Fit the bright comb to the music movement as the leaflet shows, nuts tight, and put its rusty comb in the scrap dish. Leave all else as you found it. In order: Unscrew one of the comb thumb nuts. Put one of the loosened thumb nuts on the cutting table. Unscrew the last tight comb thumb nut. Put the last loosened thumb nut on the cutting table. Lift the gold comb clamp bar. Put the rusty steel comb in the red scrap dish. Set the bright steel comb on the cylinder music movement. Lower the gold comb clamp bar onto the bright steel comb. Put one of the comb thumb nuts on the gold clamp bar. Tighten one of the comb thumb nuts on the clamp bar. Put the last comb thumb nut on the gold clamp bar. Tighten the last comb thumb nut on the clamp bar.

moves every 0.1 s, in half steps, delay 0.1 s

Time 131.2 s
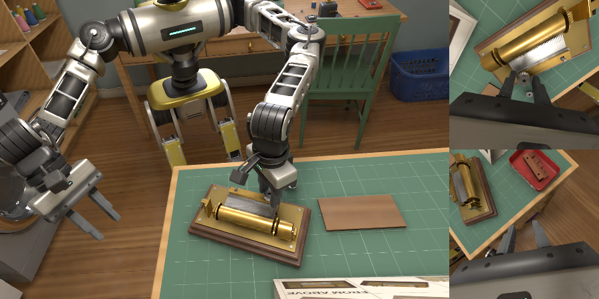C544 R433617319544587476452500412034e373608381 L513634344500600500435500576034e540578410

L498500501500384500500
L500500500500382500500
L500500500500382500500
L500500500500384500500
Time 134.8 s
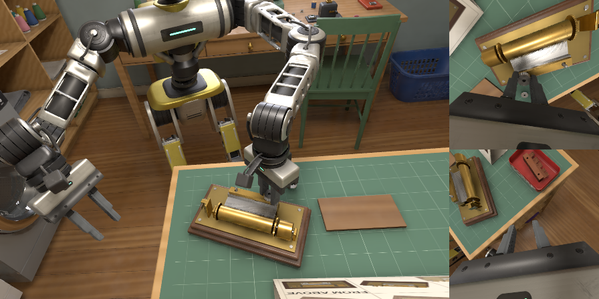C544 R433617319544587476452500412034e373609381 L513634344500600500449500586024e540579410

L500500500500618500500
L500500500500618500500
L500500500500618500500
L500500500500616500500
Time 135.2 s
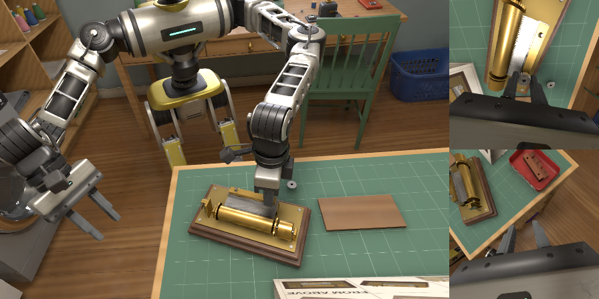C544 R433617319544587476452500412034e373609381 L513634344500600500536500593024e540578410

L500500500500616500500
L500500500500618500500
L500500500500618500500
L500500500500608500500
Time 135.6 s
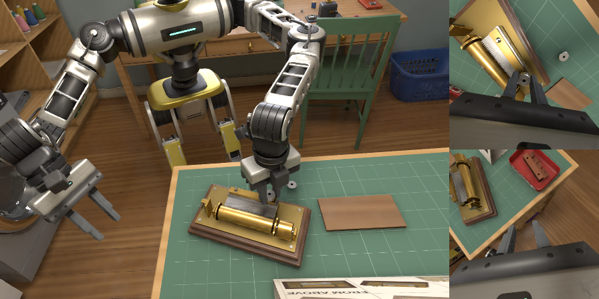C544 R433617319544587476452500412034e373609381 L513634344500600500595500531024e540578410

L500500500500566500500
L500500500500524500500
hold
hold
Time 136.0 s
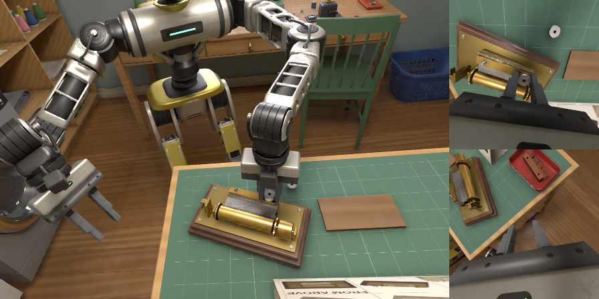C544 R433617319544587476452500412034e373609381 L513634344500600500598500479024e540578410

L500500500500450500510
L500500500500400500500
L500500500500384500500
L500500500500384500500
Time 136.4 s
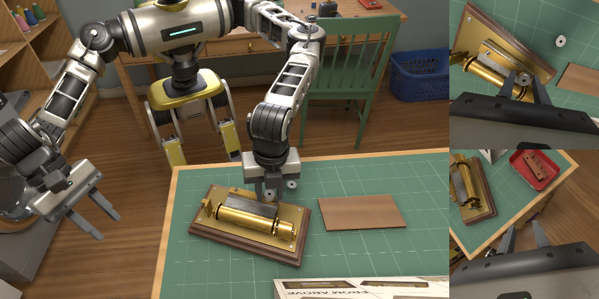C544 R433617319544587476452500412034e373609381 L513634344500600500596500527034e540578410

L500500500500382500500
L500500500500382500500
L500500500500384500500
L500500500500384500500
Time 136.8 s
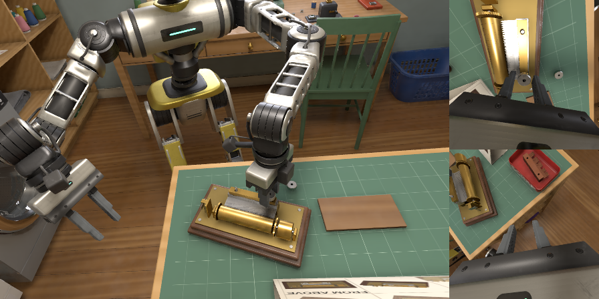C544 R433617319544587476452500412034e373609381 L513634344500600500539500592034e540578410

L500500500500382500500
L500500500500382500500
L500500500500384500500
L500500500500384500500
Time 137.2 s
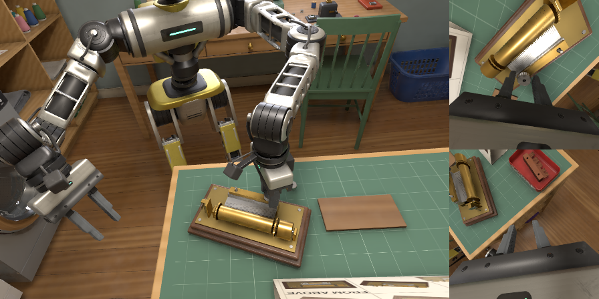C544 R433617319544587476452500412034e373609381 L513634343500600500453500588034e540578410

L500500500500384500500
L500500500500384500500
L500500500500384500500
L500500500500382500500
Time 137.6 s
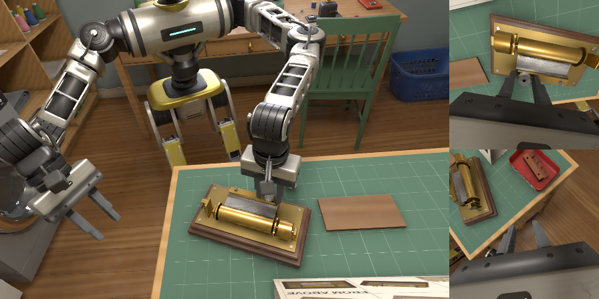C544 R433617319544587476452500412034e373609381 L513634343500600500402500519034e540579410

L500500500500382500500e502510504
L500500500500384500500
L500502500500384500500
L500502500500382500500
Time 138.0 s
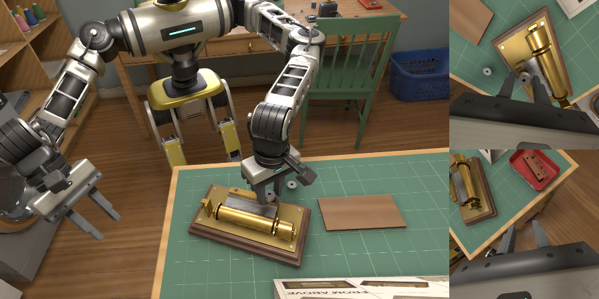C544 R433617319544587476452500412034e373608381 L513634343500600500424500435034e540580410

L500500500500382500500
L500498500500384500500
L498500501500384500500
L500500500502384499500
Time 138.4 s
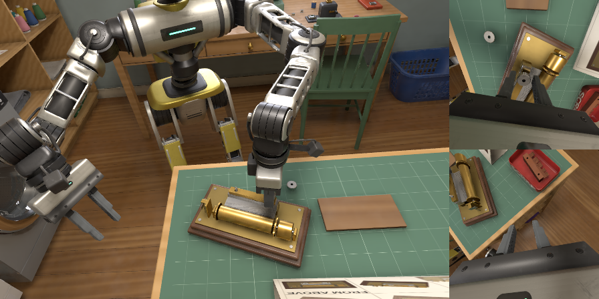C544 R433617319544587476452500412034e373608381 L513634343500600500492500400034e540581410

L500500500502384499500
L500500500500392500500
L500500500498432501500
hold
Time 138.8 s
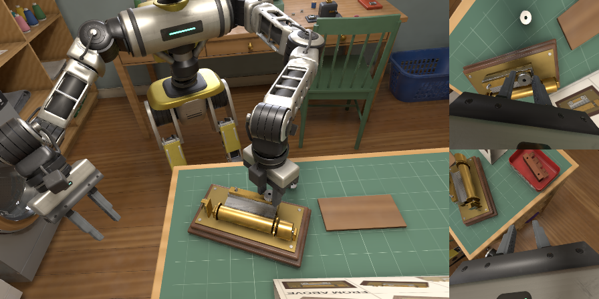C544 R433617319544587476452500412034e373608381 L513634344500600500571500429034e540581410

hold
L500500500500500500500
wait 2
L500500500500550500479
L500500500500600500500
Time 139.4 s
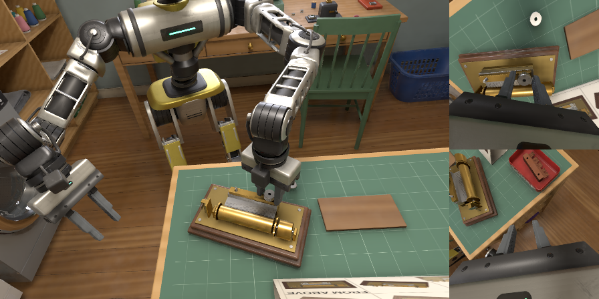C544 R433617319544587476452500412034e373608381 L513634344500600500578500437034e540581410

L500500500500616500500
L500500500500616500500
L500500500500616500500
L500500500500616500500
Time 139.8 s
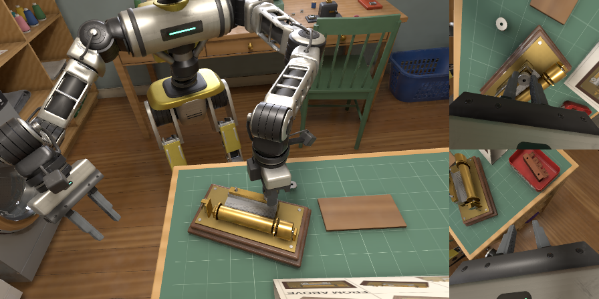C544 R433617319544587476452500412034e373608381 L513634344500600500496500400024e540580410

L500500500500618500500
L500500500500618500500
L500500500499616498500
L500500500499616498500
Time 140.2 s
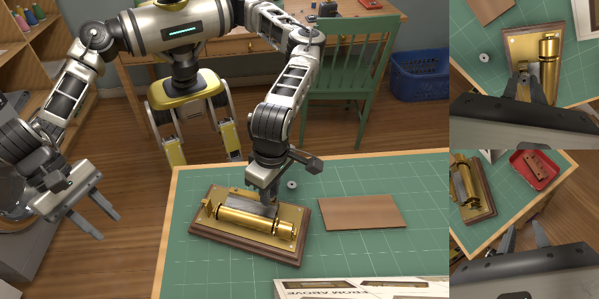C544 R433617319544587476452500412034e373608381 L513634344500600500420500440024e540580410

L500500500500618500500
L500500500500618500500
L500500500500616500500
L500500500500616500500
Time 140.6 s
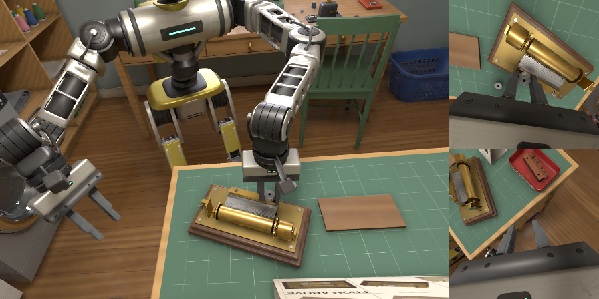C544 R433617319544587476452500412034e373608381 L513634344500600500403500525024e540579410

L500500500500618500500
L500500500500618500500
L500500500500616500500
L500500500500616500500
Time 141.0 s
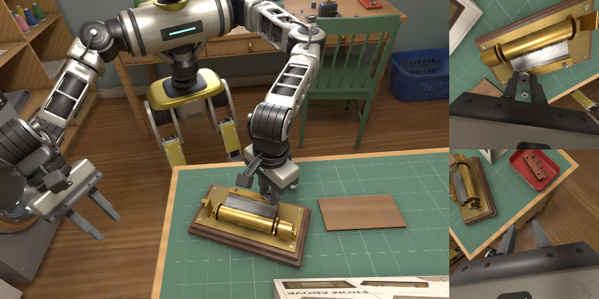C544 R433617319544587476452500412034e373608381 L513634344500600500459500591024e540578410

L500500500500618500500
L500500500500618500500
L500500500500616500500
L500500500500616500500
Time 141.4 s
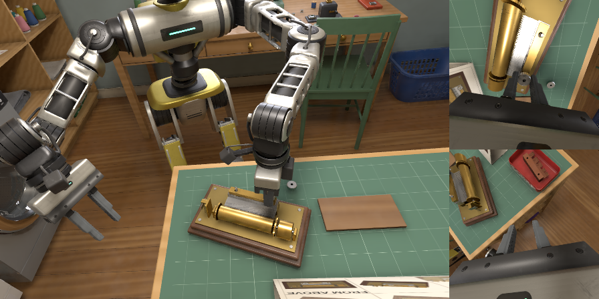C544 R433617319544587476452500412034e373608381 L513634344500600500536500593024e540578410

L500500500500618500500
L500500500500618500500
L500500500500616500500
L500500500500608500500
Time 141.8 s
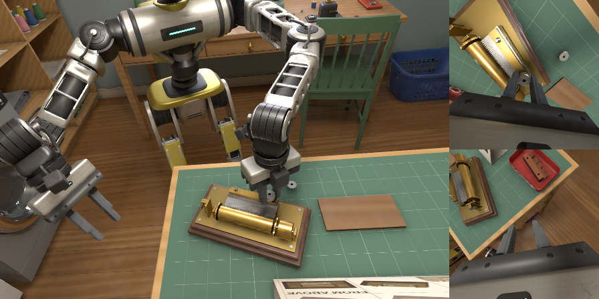C544 R433617319544587476452500412034e373608381 L513634344500600500595500531024e540578410

L500500500500568500500
hold
hold
hold
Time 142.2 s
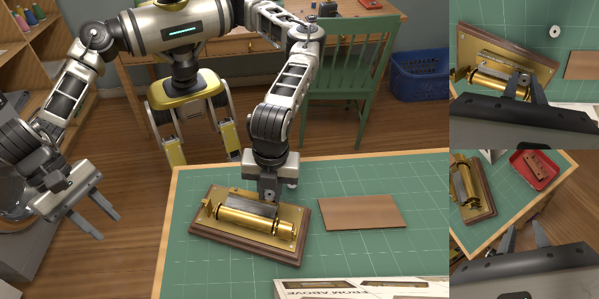C544 R433617319544587476452500412034e373608381 L513634344500600500598500479024e540578410

L500500500500450500510
L500500500500402500500
L500500500500386500500
L500500500500384500500
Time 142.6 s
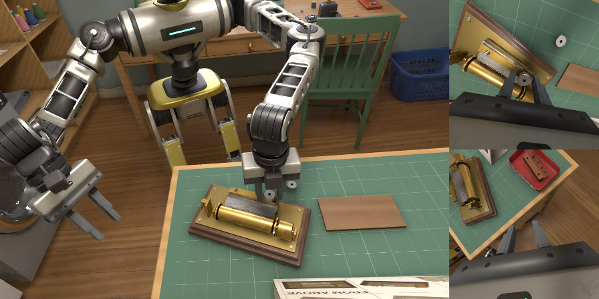C544 R433617319544587476452500412034e373608381 L513634344500600500599500516034e540578410

L500500500500382500500
L500500500500382500500
L500500500500382500500
L500500500500384500500
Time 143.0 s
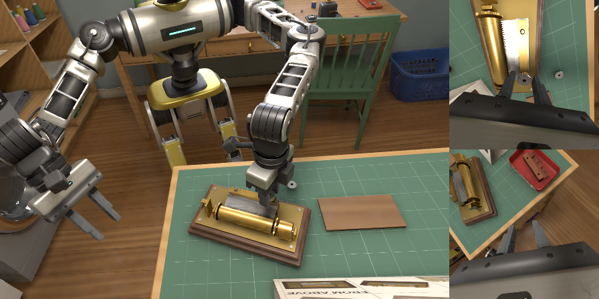C544 R433617319544587476452500412034e373608381 L513634343500600500539500592034e540578410

L500500500500384500500
L500500500500382500500
L501500502500382500500
L501500502500384500500
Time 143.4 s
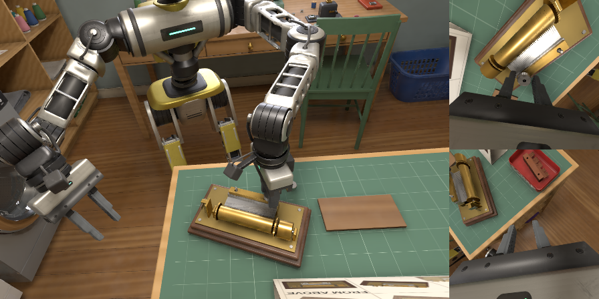C544 R433617319544587476452500412034e373608381 L513634343500600500463500593034e540578410

L500500500500384500500
L498500501500384500500
L498500501500384500500e501510502
L500500500500384500500
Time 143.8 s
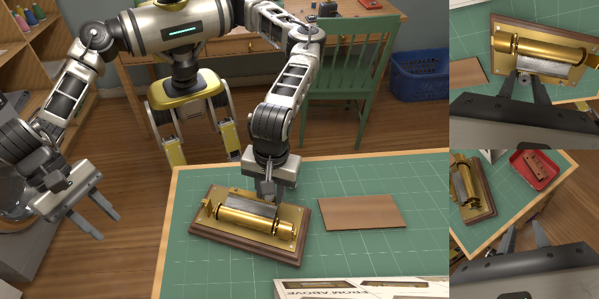C544 R433617319544587476452500412034e373608381 L513634344500600500402500519034e540579410

L500500500500384500500
L499500498500382500500
L500502500500382500500
L500502500500384500500
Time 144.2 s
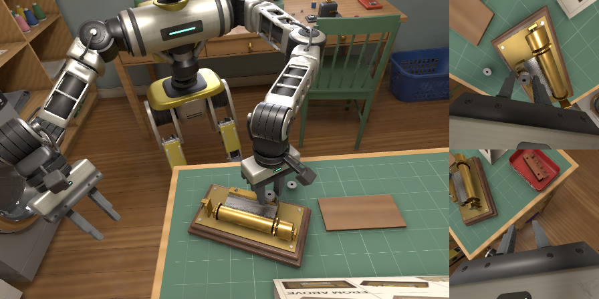C544 R433617319544587476452500412034e373608381 L513634344500600500424499435034e540580410

L500500500500384500500
L500498500502382499500
L500500500502384499500
L500500500500384500500
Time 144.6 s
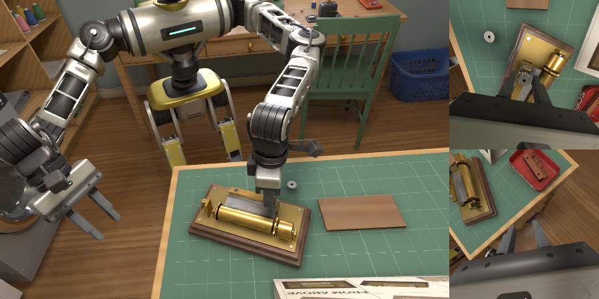C544 R433617319544587476452500412034e373608381 L513634344500600500492500400034e540581410

L500500500500384500500
L500500500500392500500
L500500500500432500500
L500500500500476500500
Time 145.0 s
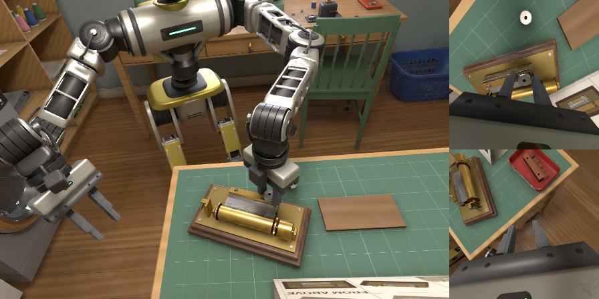C544 R433617319544587476452500412034e373608381 L512634344500600500575500434034e540581410

hold
L500500500
L500500500500508500479
L500500500500546500500
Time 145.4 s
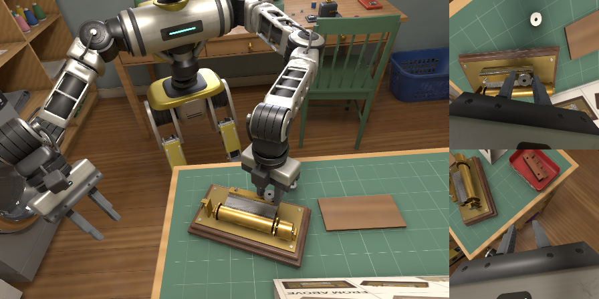C544 R433617319544587476452500412034e373608381 L513634344500600500578500437034e540581410

L500500500500584500500
L500500500500602500500
L500500500500604500500
L500500500500604500500
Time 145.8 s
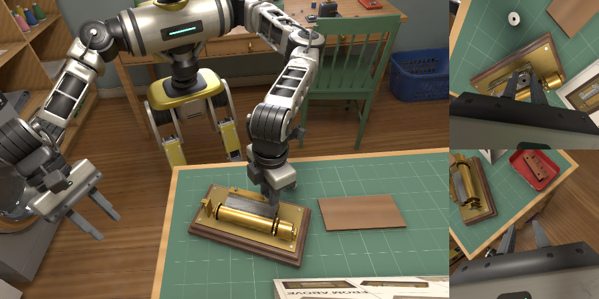C544 R433617319544587476452500412034e373608381 L513634344500600500535500406025e540581410

L500500500500606500500
L500500500500606500500
L500500500500604500500
L500500500500604500500
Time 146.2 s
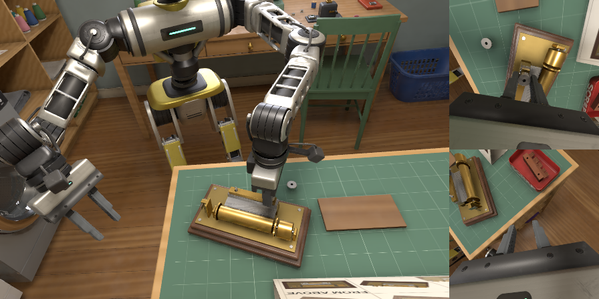C544 R433617319544587476452500412034e373608381 L513634344500600500457500410025e540580410

L500500500500606500500
L500500500500606500500
L500500500500598500500
L500500500500560500500
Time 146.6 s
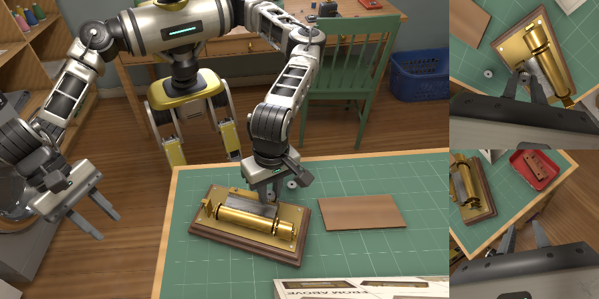C544 R433617319544587476452500412034e373608381 L513634344500600500405500469025e540580410

L500500500500520500500
hold
hold
L500500500500532500500
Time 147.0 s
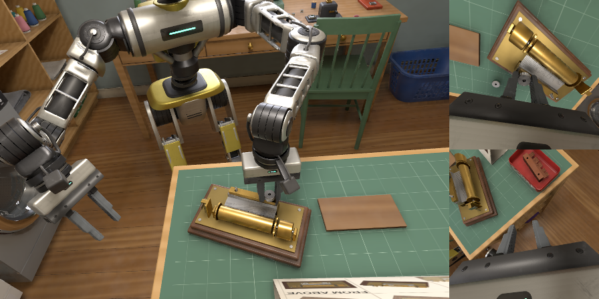C544 R433617319544587476452500412034e373608381 L513634344500600500400500495025e540579410

L500500500500562500500
L500500500500572500500
L500500500500572500500
L500500500500574500500
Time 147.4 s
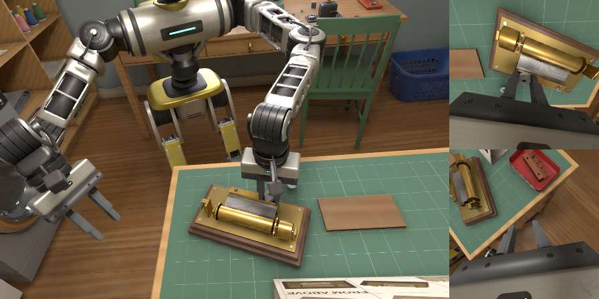C544 R433617319544587476452500412034e373608381 L513634344500600500407500538025e540579410

L500500500500576500500
L500500500500574500500
L500500500500572500500
L500500500500574500500
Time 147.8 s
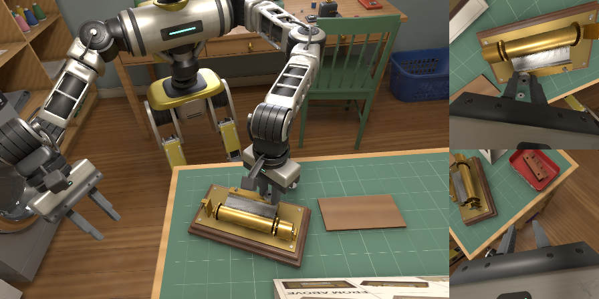C544 R433617319544587476452500412034e373608381 L513634344500600500436500577023e540579410

L500500500500576500500
L500500500500576500500
L500500500500574500500
L498500501500558500500
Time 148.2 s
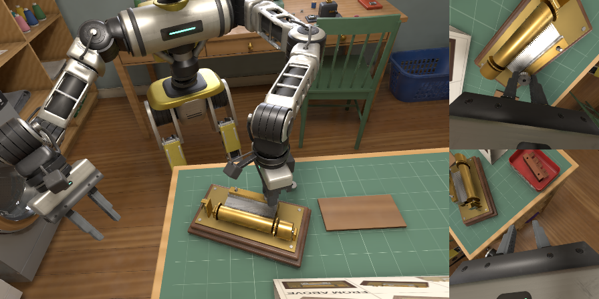C544 R433617319544587476452500412034e373608381 L513634344500600500484500599025e540578410

L498500501500538500500
L500500500500528500500
L500500500500526500500
L500500500500526500500
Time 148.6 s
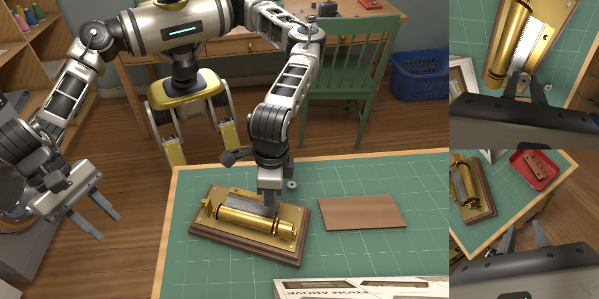C544 R433617319544587476452500412034e373608381 L513634344500600500519500598025e540578410

L500500500500528500500
L500500500500546500500
L500500500500558500500
L500500500500540500500
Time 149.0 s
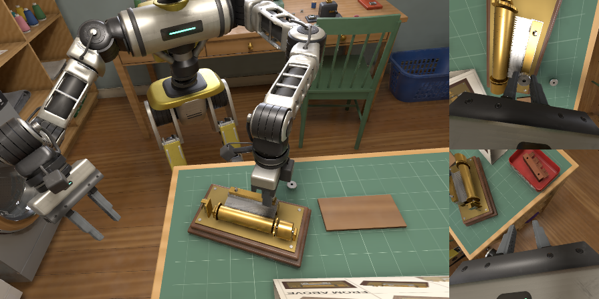C544 R433617319544587476452500412034e373608381 L513634344500600500542500591023e540578410

hold
hold
L500500500500458500510
L500500500500410500500
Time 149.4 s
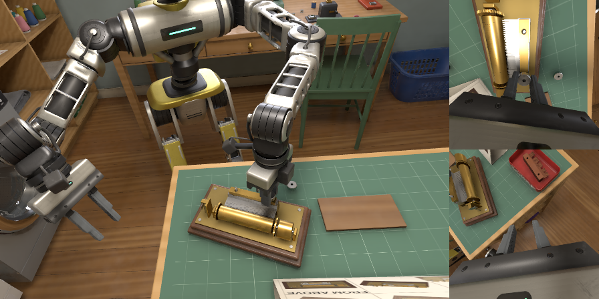C544 R433617319544587476452500412034e373608381 L513634344500600500556500583024e540578410

L500500500500392500500
L500500500500392500500
L500500500500392500500
L500500500500390500500
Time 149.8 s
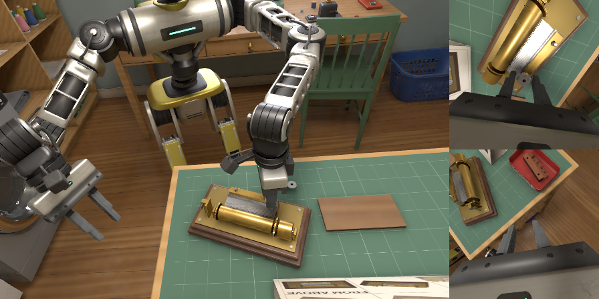C544 R433617319544587476452500412034e373608381 L513634344500600500474500597034e540578410

L500500500500390500500
L500500500500390500500
L500500500500390500500
L500500500500390500500
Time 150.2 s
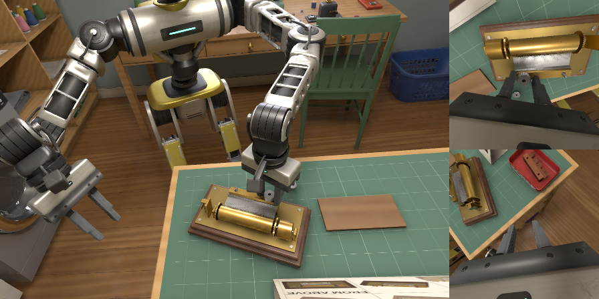C544 R433617319544587476452500412034e373608381 L513634344500600500416500554034e540579410

L500500500500390500500
L500500500500390500500
L500500500500390500500
L500500500500390500500
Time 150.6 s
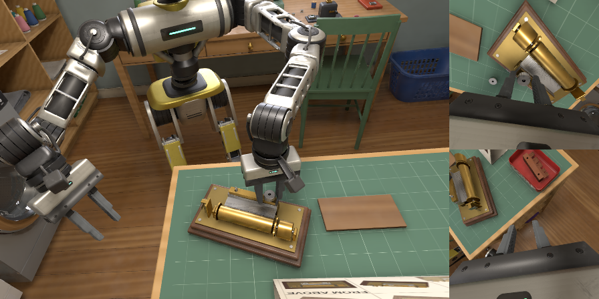C544 R433617319544587476452500412034e373608381 L512634344500600500407500463034e540579410

L500500500500390500500e497512499
L500500500500390500500
L500500500500390500500
L500500500500390500500
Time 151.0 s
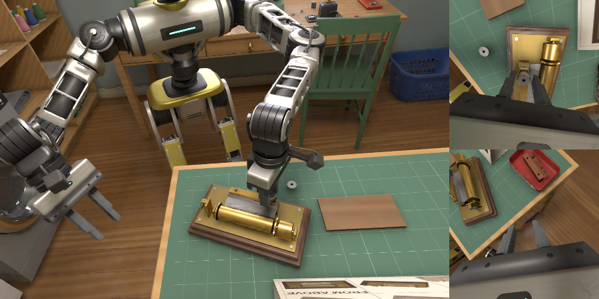C544 R433617319544587476452500412034e373608381 L513634343500600500466500406034e540581410

L500500500500390500500
L500500500500390500500
L500500500500390500500
L500500500501396502500
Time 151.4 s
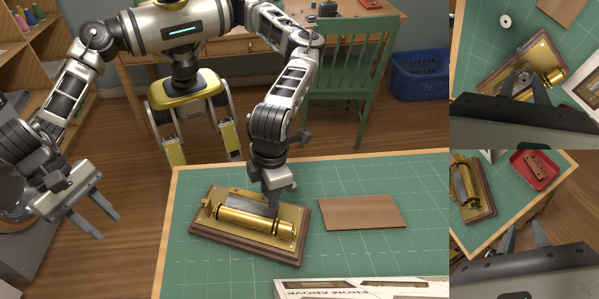C544 R433617319544587476452500412034e373608381 L513634344500600500548500412034e540582410

L500500500501436502500
L501500502500478500500
hold
hold
